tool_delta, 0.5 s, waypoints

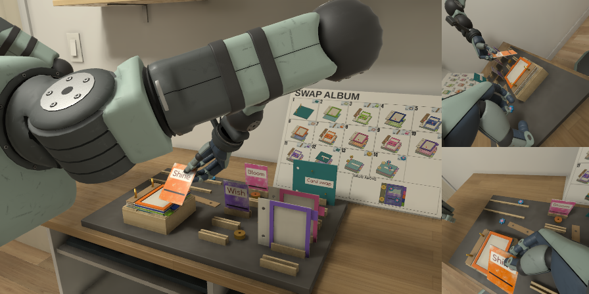R -78 316 756, -83 56 -3, 35 55 75, 0, tips 13 35 104, 18 45 106, 3 43 105, -11 41 102. L -279 345 900, 1 100 0, -88 1 47, 24, tips 13 -14 90, 13 -65 92, 5 -36 62, -8 -34 55. Base. Camera 470, -1 33 94, 100 3 0

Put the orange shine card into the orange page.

R540540547527504522500t500512496i499492497m501498499r501498500 L500501500500500500501t500500500i500500500m500500500r500500499 B500500500
